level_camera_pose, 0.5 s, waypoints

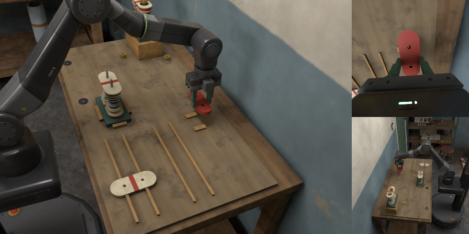R 116 734 904, 1 100 0, 93 -1 38, 49. Camera 823, 3 67 74, 100 -4 0
R529684476501600500593499538049

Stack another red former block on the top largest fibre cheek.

R486665478500600500592500539036
